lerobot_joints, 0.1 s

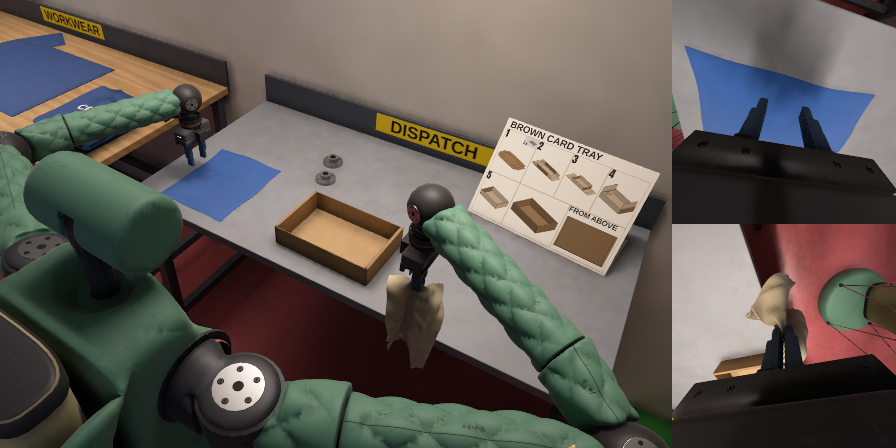R joints 95 70 -79 134 102 -100 -25, 538 -312 216, 0 0 -100, -100 0 0, 4. L joints 79 71 -79 94 86 -91 -64, 761 578 66, 0 0 -100, 100 5 -1, 45. Torso joints 559. Base. Camera -215 -585 1054, 64 41 -65, 55 -83 2
{"right_j1.pos": 94.7, "right_j2.pos": 70.3, "right_j3.pos": -78.9, "right_j4.pos": 133.7, "right_j5.pos": 101.5, "right_j6.pos": -100.0, "right_j7.pos": -25.5, "right_grip.pos": 4, "left_j1.pos": 79.0, "left_j2.pos": 70.6, "left_j3.pos": -78.9, "left_j4.pos": 94.3, "left_j5.pos": 86.4, "left_j6.pos": -90.8, "left_j7.pos": -63.9, "left_grip.pos": 41, "t1.pos": 558.9, "forward.pos": 0.0, "left.pos": 0.0, "turn_left.pos": 0.0}

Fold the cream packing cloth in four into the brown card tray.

{"right_j1.pos": 92.1, "right_j2.pos": 71.7, "right_j3.pos": -80.7, "right_j4.pos": 134.6, "right_j5.pos": 97.9, "right_j6.pos": -97.5, "right_j7.pos": -26.7, "right_grip.pos": 0, "left_j1.pos": 78.9, "left_j2.pos": 70.6, "left_j3.pos": -79.0, "left_j4.pos": 94.3, "left_j5.pos": 86.4, "left_j6.pos": -90.7, "left_j7.pos": -63.9, "left_grip.pos": 41, "t1.pos": 559.9, "forward.pos": 0.1, "left.pos": -0.1, "turn_left.pos": 0.0}
